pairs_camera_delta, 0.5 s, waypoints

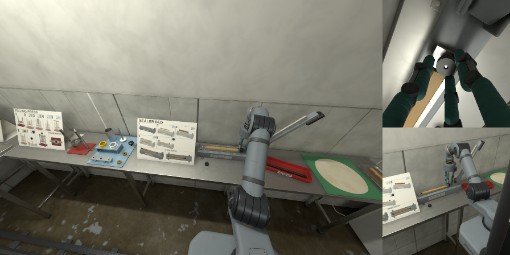R 358 153 907, 0 78 63, 90 27 -34, 36. Camera 774, 0 -78 -63

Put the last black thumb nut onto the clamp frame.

position x=+0 y=-2 z=-1 grip=+12
